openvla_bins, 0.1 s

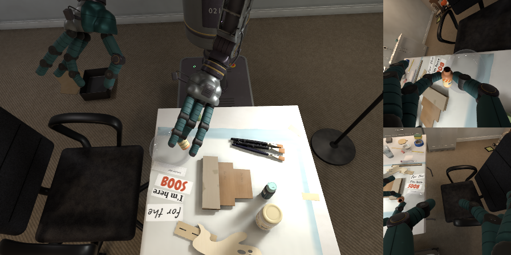R -324 -159 761, -6 98 21, -99 -9 14, 70, tips 0 -51 232, 37 164 206, 0 48 235, -37 161 210. L -42 22 831, -46 87 16, -15 -26 95, 26, tips 0 29 231, 37 -124 232, 0 -25 233, -37 -124 232. Camera 808, -6 -53 -84

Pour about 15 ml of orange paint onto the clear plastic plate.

127 128 128 127 128 128 90 128 128 128 128 128 128 128 128 128 128 128 128 125 130 131 122 140 131 15 128 128 128 128 128 128 128 128 128 128 128 128
